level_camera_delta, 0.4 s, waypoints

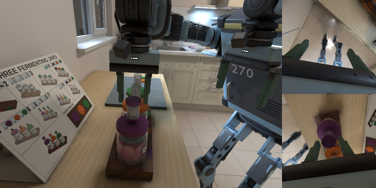R -11 175 361, -1 100 0, -100 -1 3, 52. L 267 152 376, 0 100 0, -37 0 93, 110. Base. Camera 396, 2 41 91, 100 -5 0

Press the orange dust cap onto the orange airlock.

R503472528500500500500 L500500500 B500500500
